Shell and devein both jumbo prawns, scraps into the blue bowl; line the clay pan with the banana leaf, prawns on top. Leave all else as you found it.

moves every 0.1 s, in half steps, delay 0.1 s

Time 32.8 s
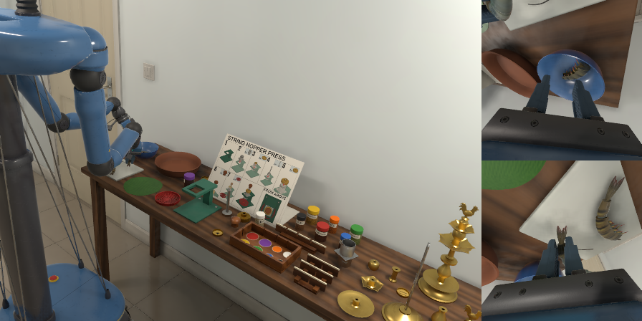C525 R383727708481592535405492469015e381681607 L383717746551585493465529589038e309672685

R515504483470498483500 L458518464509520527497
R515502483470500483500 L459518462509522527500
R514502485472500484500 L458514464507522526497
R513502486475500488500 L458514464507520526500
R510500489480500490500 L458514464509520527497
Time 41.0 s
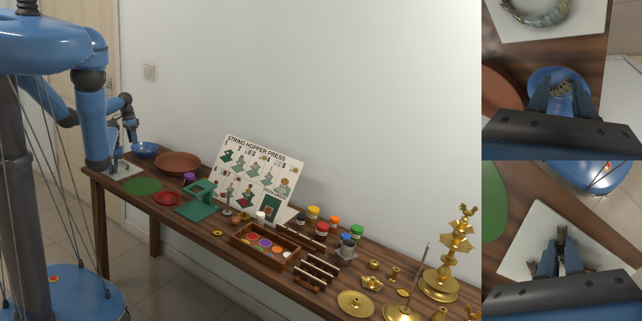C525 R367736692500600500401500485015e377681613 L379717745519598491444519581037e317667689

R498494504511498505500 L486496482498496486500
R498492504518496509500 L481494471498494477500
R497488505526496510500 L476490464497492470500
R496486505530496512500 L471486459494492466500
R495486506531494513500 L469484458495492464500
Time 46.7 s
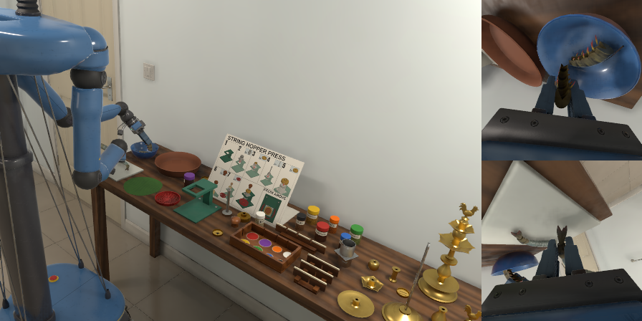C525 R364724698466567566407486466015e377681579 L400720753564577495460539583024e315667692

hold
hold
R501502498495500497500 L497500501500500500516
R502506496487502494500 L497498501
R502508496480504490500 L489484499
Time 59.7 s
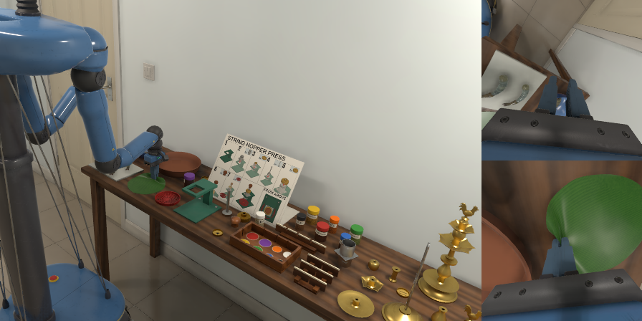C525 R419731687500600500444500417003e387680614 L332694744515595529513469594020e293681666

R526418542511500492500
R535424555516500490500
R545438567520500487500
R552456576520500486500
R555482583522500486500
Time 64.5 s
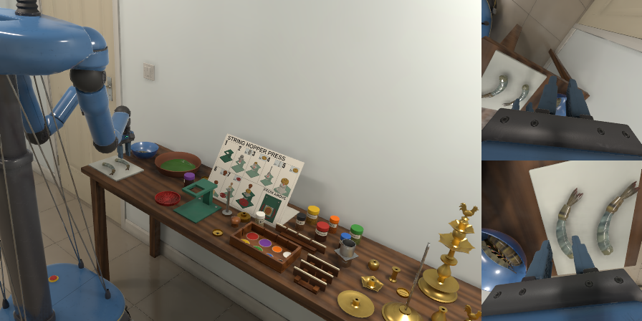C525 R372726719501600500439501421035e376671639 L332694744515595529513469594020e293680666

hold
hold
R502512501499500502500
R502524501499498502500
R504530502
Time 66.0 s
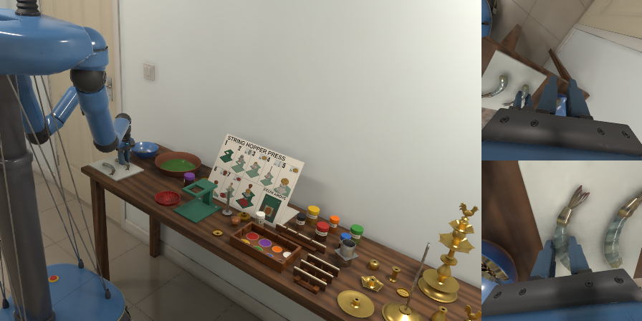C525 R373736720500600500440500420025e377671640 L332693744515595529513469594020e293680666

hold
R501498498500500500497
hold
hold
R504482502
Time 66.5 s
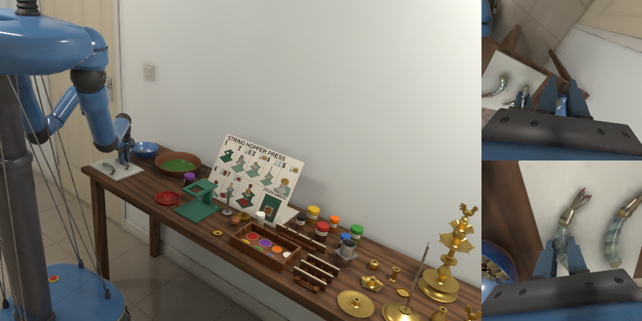C525 R373735720500600500440500420021e377671640 L332693744515595529513469594020e293680666

R510460503
R526442506503502499500
R547436509503504499500
R572450513505506498500
R591472518508508497500
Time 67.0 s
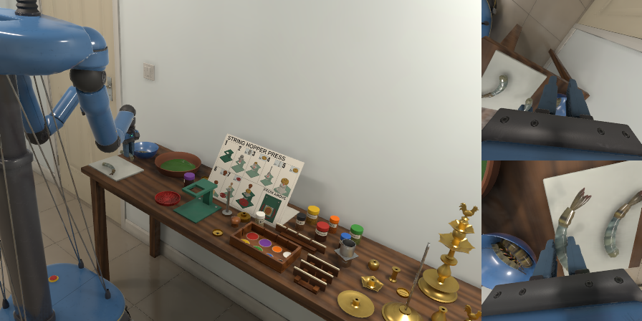C525 R383722722501600503438502422021e380671641 L332693744515595529513469594020e293680666

R599484520508510497500
R599484520508510497500
R599484520509510495500
R599484520509510495500
R599488520506508496500
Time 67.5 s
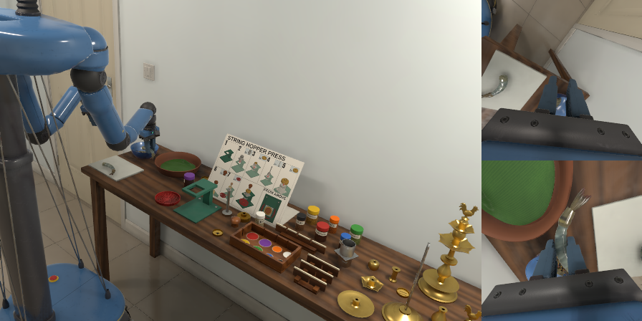C525 R411718727504599510431510428021e390668643 L332693744515595529513469594020e293680666

R599496520506508496500
R599508520
R596520518503502499500
R592530516
R586538515
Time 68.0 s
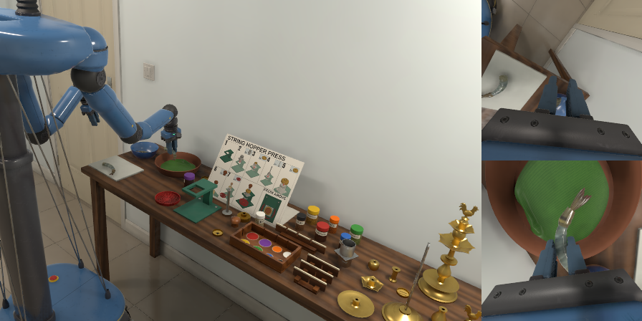C525 R438721731505599513429513431021e403660651 L332693744515595529513469594020e293680666

R563548513501500498500
R537554507
R514548503
R504532502
R500516500
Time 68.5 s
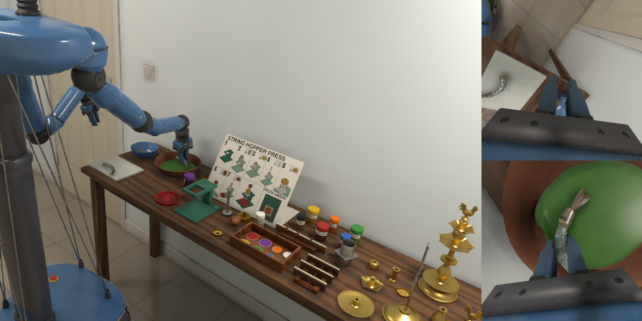C525 R448734733506599513429513431021e410651658 L332694744515595529513469594020e293680666

hold
hold
hold
R498500499500500500510
hold
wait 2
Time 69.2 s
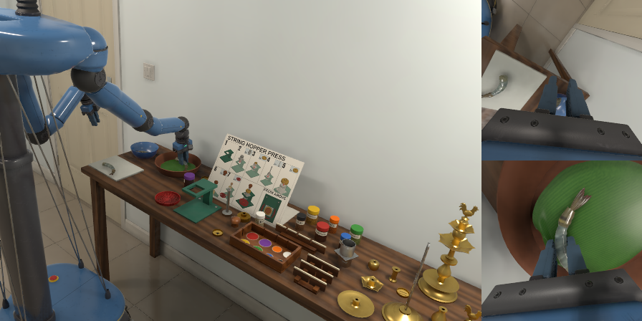C525 R448735733506599513429514431026e410651658 L332694744515595529513469594020e293680666

hold
hold
R500498500
R500484500
R498466499
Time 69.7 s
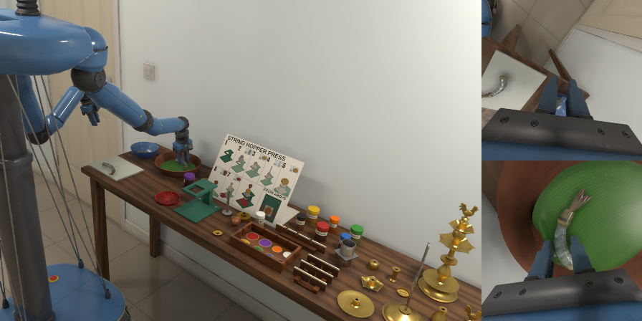C525 R448733733506599513429514431031e410651657 L332694744515595529513469594020e293680666

R478450494
R452440485
R427444476
R414454471500500500504
R404472469497500501500
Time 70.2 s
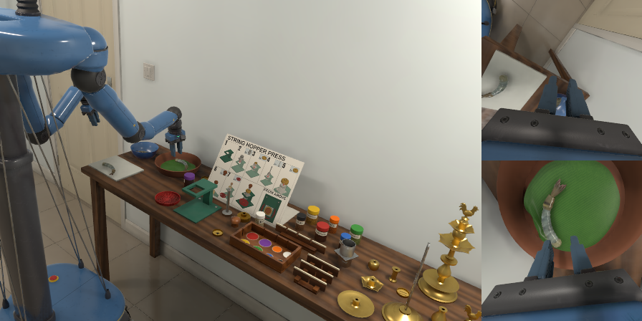C525 R434719729506599514429514431031e399664647 L332693744515595529513469594020e293680666

R400492467495500502500
R399504466494500504500
R399510464494500504500
R399514464494500504500
R399514466494500504500
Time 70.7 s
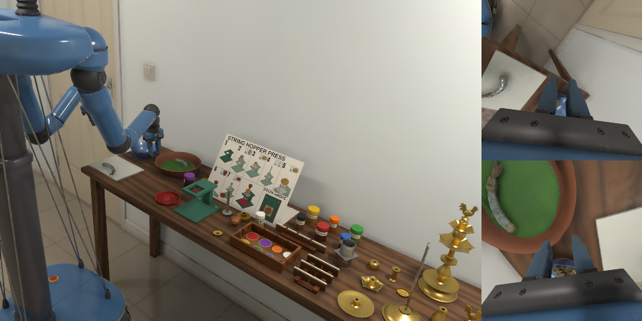C525 R406720720504600509428509431035e387672637 L332694744515595529513469594020e293680666

R399512466494502504500
R399512466494502504500
R400514467494500504500
R400514467494500504500
R402512468494500504500
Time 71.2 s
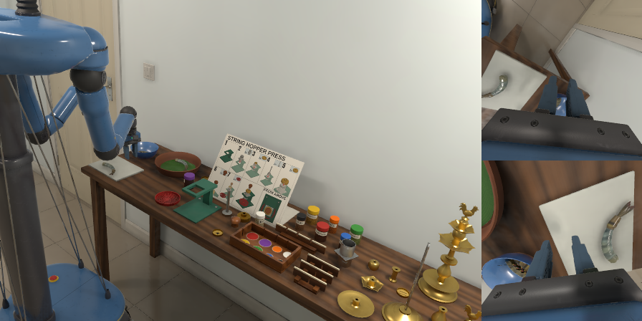C525 R378723711502600503427504431035e378676630 L332693744515595529513469594020e293680666

R408512469
R426510475496500503500
R445506480496500503500
R469502490
hold
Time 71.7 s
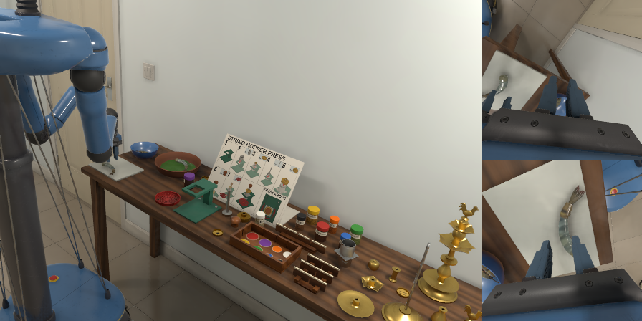C525 R360725705501600500427501431035e373677627 L332693744515595529513469594020e293680666

R500500500
hold
hold
R501508498500498500500
R500520496500494500500
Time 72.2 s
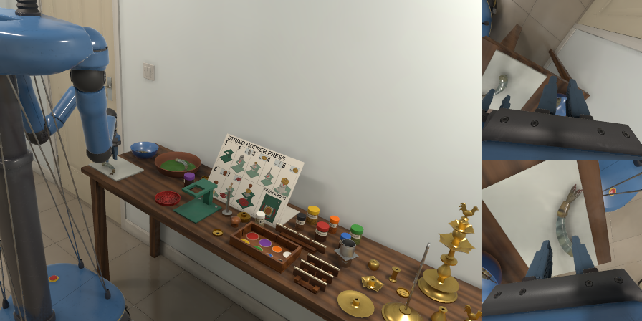C525 R360726705500600500428500431035e373677627 L332693744515595529513469594020e293680666

R501530494499492502500
R500534496499494502497
R501532498500496500500
R501526498500498500496
R500516500500500500500
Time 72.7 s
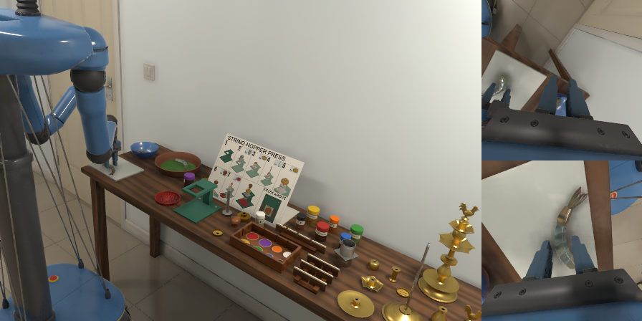C525 R360735704500600500431499427035e374677625 L332693744515595529513469594020e293680666

R500506500
R500500500500500500497
hold
R500498500500500500497
hold
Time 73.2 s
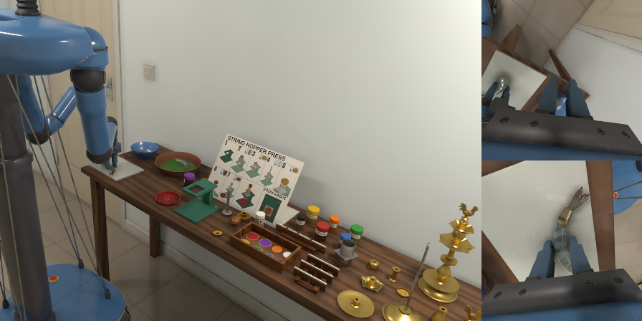C525 R360735704500600499431499427025e374677625 L332693744515595529513469594020e293680666

R498500499500500500497
hold
R500500500500500500497
hold
hold
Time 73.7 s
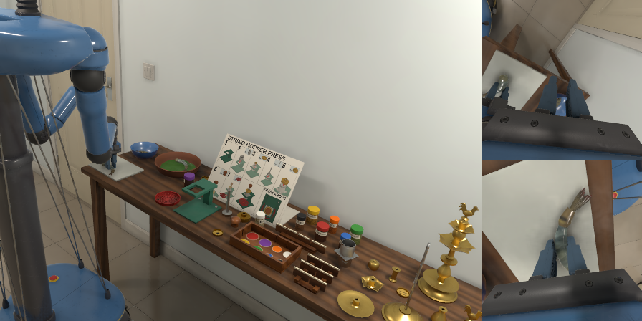C525 R360735704500600500431499427021e374677625 L332693744515595529513469594020e293680666

R503486499
R508464502
R526446506
R548436512
R573448520500502500500
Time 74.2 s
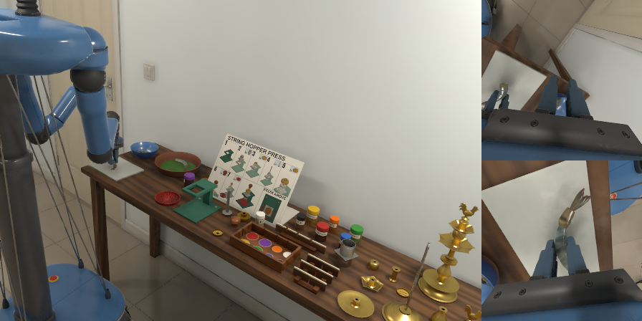C525 R364727705500600500431499427021e374677626 L332693744515595529513469594020e293680666

R592470525
R601486525500502500500
R603488526501502498500
R603488526501502498500
R603488526500502500500
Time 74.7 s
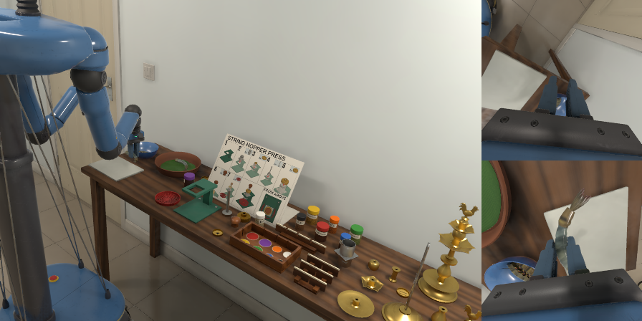C525 R390720711499600500430500429021e382675632 L332694744515595529513469594020e293680666

R603490526500502500500
R605492527499502497500
R603502526499502497500
R601512525
R600524524
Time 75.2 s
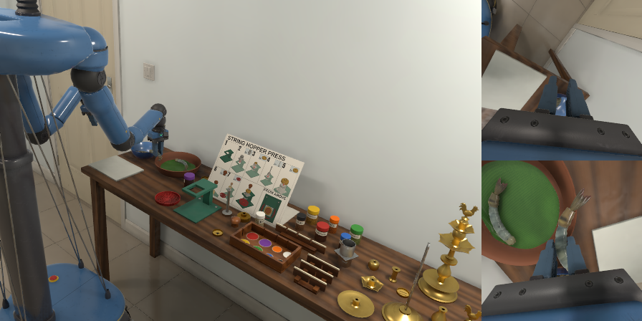C525 R419719718499600499429499430021e393669642 L332693744515595529513469594020e293680666

R597532525
R577546520
R551558514
R525556508
R507542504
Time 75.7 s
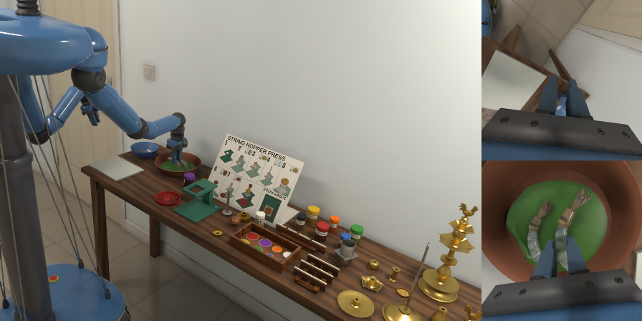C525 R440731723499600499429499430021e405658652 L332694744515595529513469594020e293680666

R500524500
hold
hold
R497500501502502501510
hold
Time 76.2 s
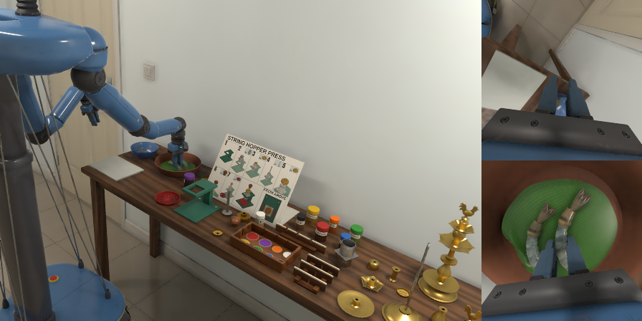C525 R440736723500600500428500430021e407656654 L332693744515595529513469594020e293680666

R500500500500500500500
hold
hold
R500486500
R498470499500500500497
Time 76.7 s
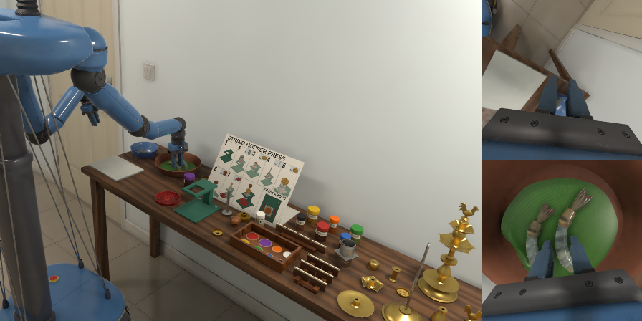C525 R440735723500600500428500430031e407656654 L332694744515595529513469594020e293680666

R484454501
R462444504
R440446509500498500497
R423452511501498498500
R413464513504496495497
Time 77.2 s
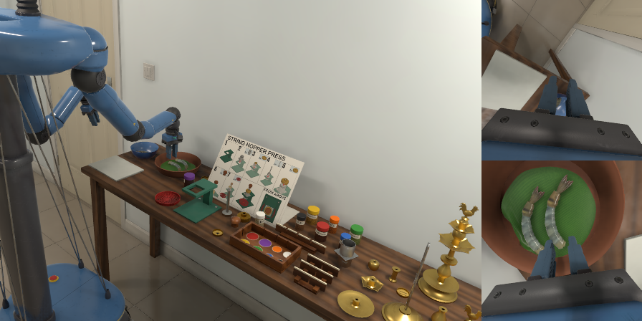C525 R431722725500600501429500430025e402660651 L332693744515595529513469594020e293680666

R411478514511492492500
R410490516517486488500
R409498518520484486500
R409502518521484484500
R409502518521484484500
